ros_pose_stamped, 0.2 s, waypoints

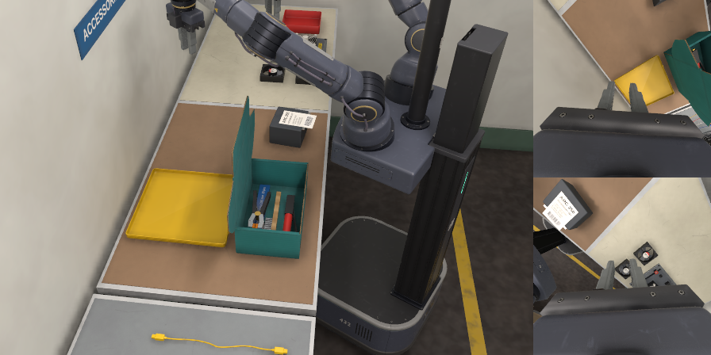R 546 -59 342, -1 0 -100, 98 -17 -1, 26. L 558 349 401, 0 0 -100, -99 17 0, 25. Base. Camera -459 1397 1199, 43 -61 -67, -82 -58 0
right_pose: {position: {x: 0.5465, y: -0.0592, z: 0.3417}, orientation: {x: -0.766, y: -0.643, z: 0.002, w: 0.002}}
right_gripper: {position: 0.0260}
left_pose: {position: {x: 0.5579, y: 0.3490, z: 0.4013}, orientation: {x: -0.645, y: 0.764, z: 0.000, w: 0.000}}
left_gripper: {position: 0.0251}
base: {forward: 0.0000, left: 0.0000, turn_left: 0.000}

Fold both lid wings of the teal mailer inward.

right_pose: {position: {x: 0.5464, y: -0.0584, z: 0.3418}, orientation: {x: -0.766, y: -0.643, z: 0.002, w: 0.001}}
left_pose: {position: {x: 0.5577, y: 0.3499, z: 0.4013}, orientation: {x: -0.645, y: 0.764, z: -0.001, w: 0.000}}
base: {forward: -0.0131, left: 0.0066, turn_left: 0.085}
